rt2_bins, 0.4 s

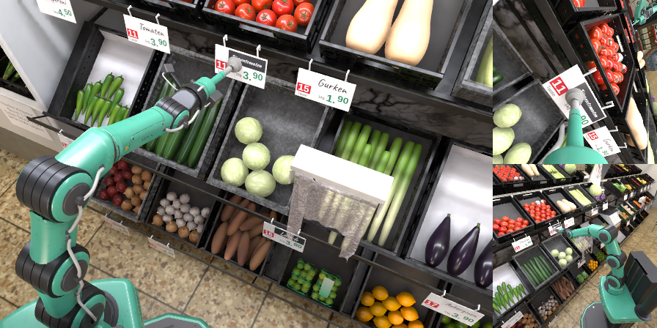R 509 -502 1297, 63 -75 -21, -19 -41 89, 0. Camera -294 -276 2028, 55 -17 -82, -32 -95 -2

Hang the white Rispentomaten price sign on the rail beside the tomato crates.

0 144 112 126 130 128 130 255
